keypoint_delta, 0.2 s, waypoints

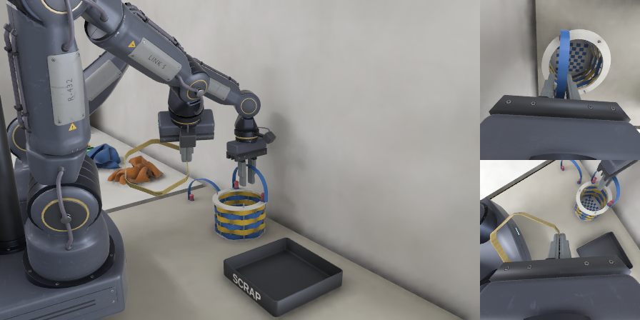R -123 283 922, -10 83 54, 98 0 19, 0. L 15 437 1167, 0 100 0, -79 0 -62, 21. Base. Camera 576, 0 31 95, 100 1 0

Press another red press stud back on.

R500500500504500501495500500 L479500527499499501499499501 B500500500
